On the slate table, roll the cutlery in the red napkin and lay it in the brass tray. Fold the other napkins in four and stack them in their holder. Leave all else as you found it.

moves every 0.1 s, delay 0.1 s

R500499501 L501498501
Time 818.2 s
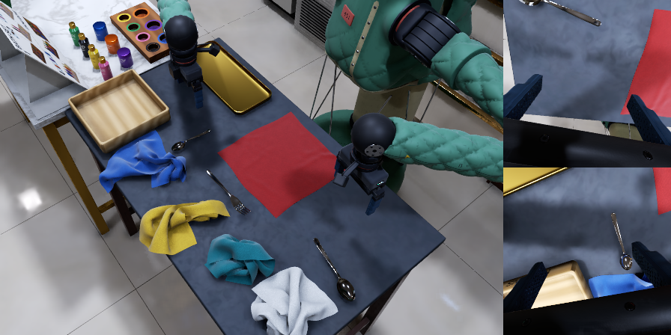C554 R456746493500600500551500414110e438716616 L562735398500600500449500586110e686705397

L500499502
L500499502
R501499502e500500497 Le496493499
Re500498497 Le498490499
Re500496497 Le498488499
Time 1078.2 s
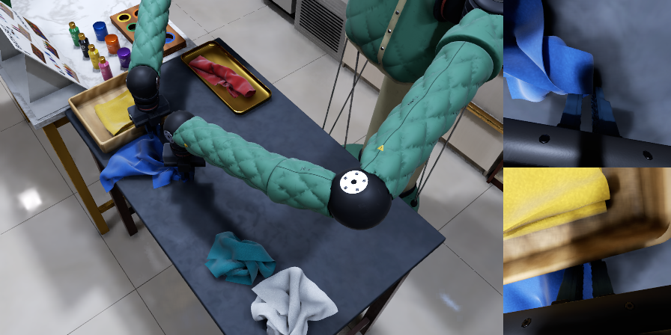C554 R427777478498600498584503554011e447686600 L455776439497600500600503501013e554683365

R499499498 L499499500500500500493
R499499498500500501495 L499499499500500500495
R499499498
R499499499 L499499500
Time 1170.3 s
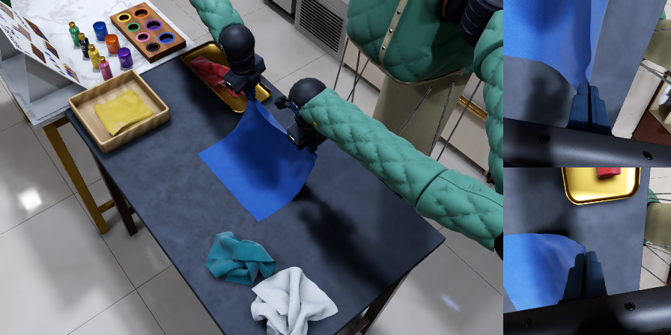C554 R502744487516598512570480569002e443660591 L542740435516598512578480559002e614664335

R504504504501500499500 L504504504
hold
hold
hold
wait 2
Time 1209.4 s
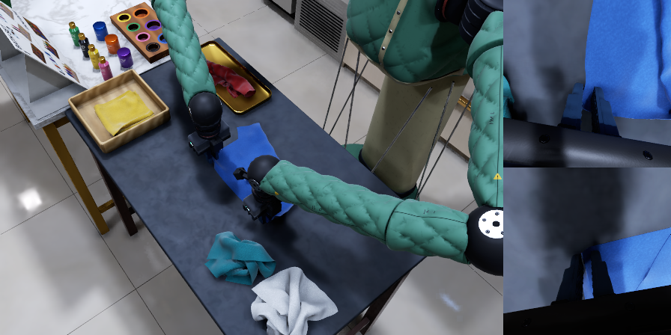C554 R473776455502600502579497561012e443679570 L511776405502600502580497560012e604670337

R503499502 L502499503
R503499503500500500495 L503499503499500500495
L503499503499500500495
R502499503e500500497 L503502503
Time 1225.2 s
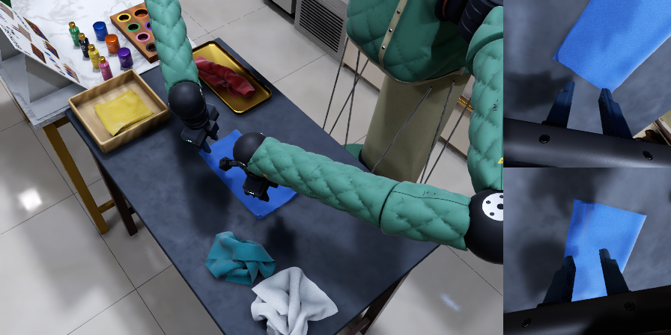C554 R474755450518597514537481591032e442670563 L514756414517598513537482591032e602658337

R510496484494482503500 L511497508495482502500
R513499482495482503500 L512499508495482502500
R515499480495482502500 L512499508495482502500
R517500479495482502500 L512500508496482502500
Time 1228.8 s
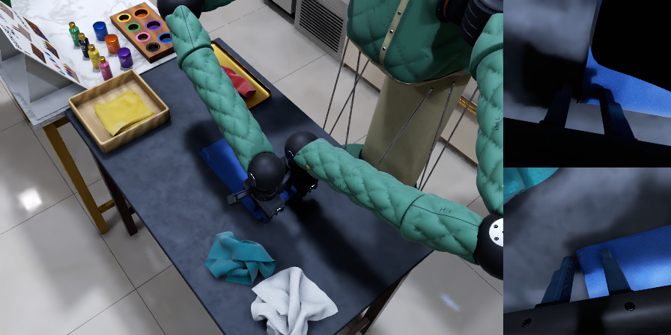C554 R508776408497600504439495579035e457682513 L530776424497600504439495579035e609673336

R499500503500500501493 L499500503500500500493
R498500504501500501500
R498500504501500501493 L499499504501500501495
R498500504 L498499504
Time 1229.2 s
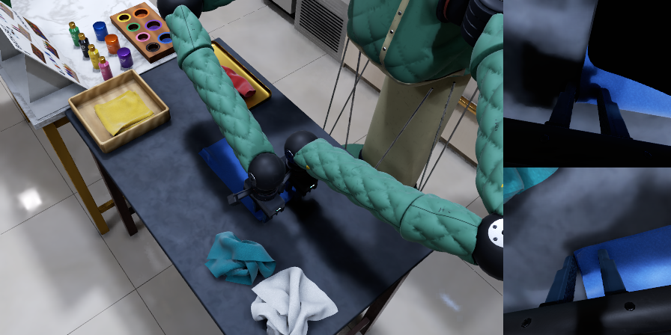C554 R508776408496600505439494579022e457682513 L530776425497600505439494579024e609673336

R498500504501500501497 L498500504501500501494
R498500505 L499500504
R498500504502500501500 L500499504501500501500
L500499503
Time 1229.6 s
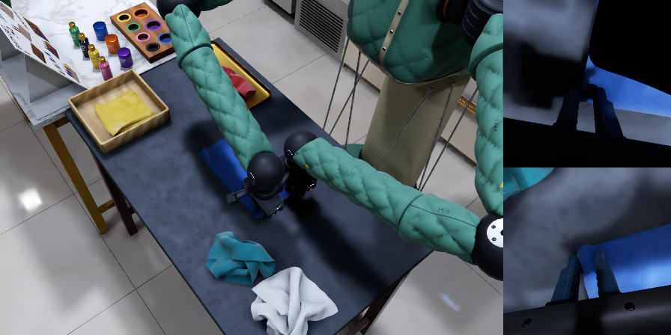C554 R507776409496600506439493579020e457681513 L529776426496600506439493579018e609673336

hold
hold
R499500503501501501494 L499500502501500500497
R498500504501501501490 L499499503501500501490
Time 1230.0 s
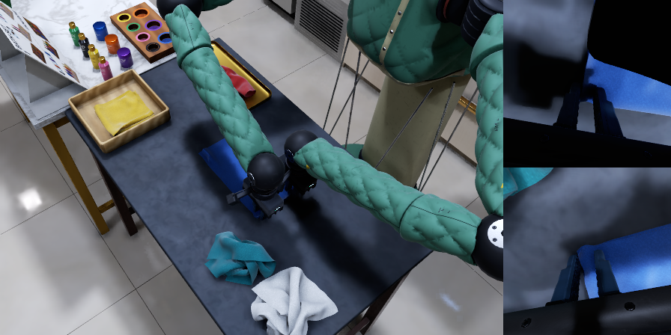C554 R507776409495600507440492579016e457681513 L529776426496600506439492579018e609673336

R498500504501500501500 L498499504
R498500504501500501497 L499499504501500501500
L499500503
R499500502500500500495 L499500502500500500495
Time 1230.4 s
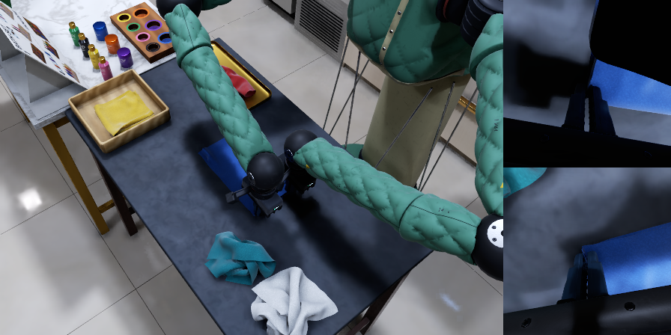C554 R506776410494599508440490579004e457680513 L528776427494600508440490579007e609674336

R499499503 L499499503
hold
R499499502 L499500503
R499499502
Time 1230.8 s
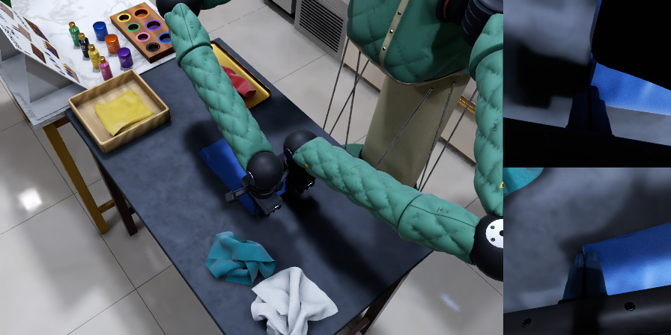C554 R506776411494600508440490579002e456680514 L528776427494600507440491579002e608674337

L500499502
hold
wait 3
R500497501 L500497502
R500495501 L500495502
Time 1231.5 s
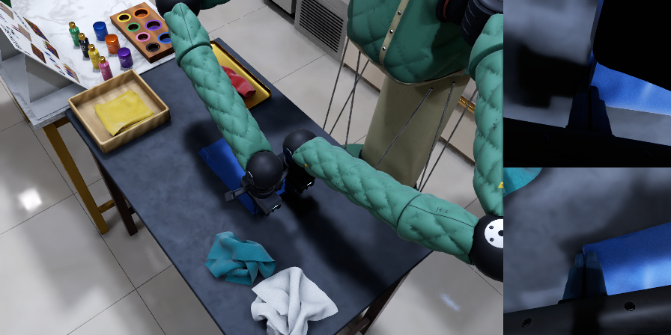C554 R506776411494600508440490579002e456680514 L528776428494600507440491579002e608674337

R499491502 L500492503
R499487503e500493497 L500488503
R498482504 L499483504e497490499
R498478504 L498480505
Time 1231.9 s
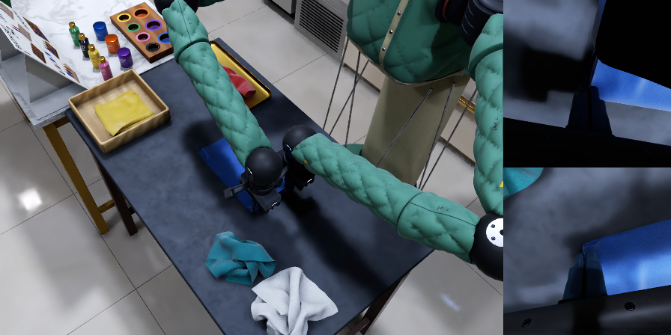C554 R505772412494600508440490579002e455676515 L527772428494600507440490579002e608672336

R497475506499500499500 L497475507499500499500
R495474507498500499500 L496474508498500498500
R495476508497500498500 L495476508497500497500
R496478507497500498500 L495479508497501497500
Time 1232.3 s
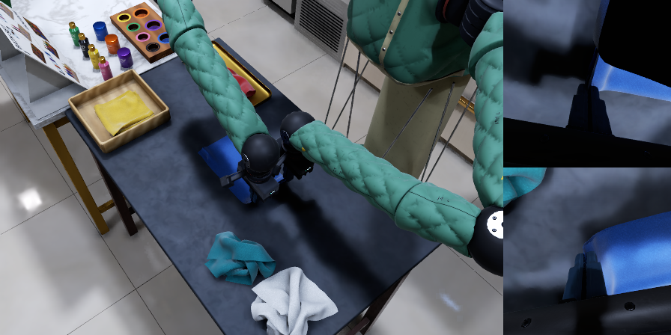C554 R503762414496600505440493580002e452671520 L525762431496600505439494579002e604666337

R497485505498500498500 L498485506
R498490503 L499490503499500499500
R500495502499500500500 L500495502
R500497501499500500500
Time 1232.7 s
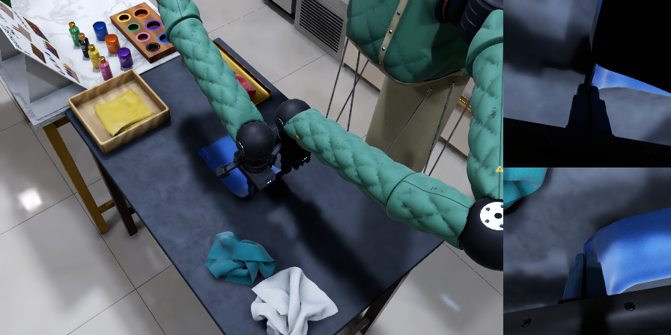C554 R502758415498600503440496580002e451670523 L524757432498600503440496580002e601664338

L501499502
hold
hold
hold
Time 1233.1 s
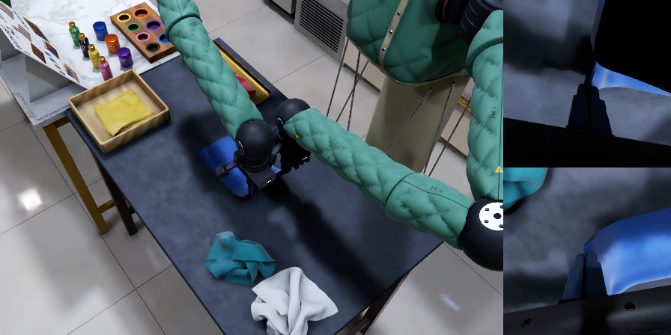C554 R502758415498600503440496580002e451670524 L524757432498600503440496580002e601664338

R501501500 L502501500
R503504498 L503505499e500500500
R505510495 L505511496e504505499
R506515493 L506515494e506509499
R507521492 L508521492e508513499
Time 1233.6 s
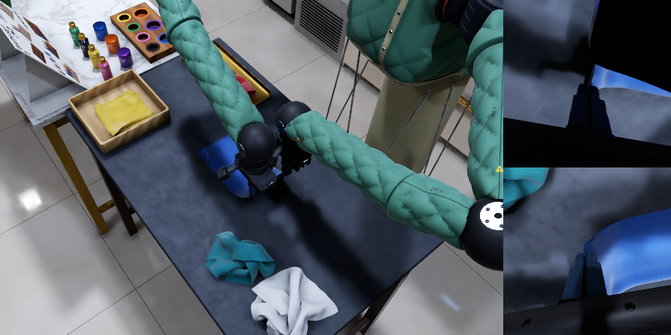C554 R503761414498600503440496580002e452673521 L526761430498600503440496580002e603666337

R508523492 L508522491e508511499
R506522493 L507521493
R505516495 L505516495
R504513497 L504512498
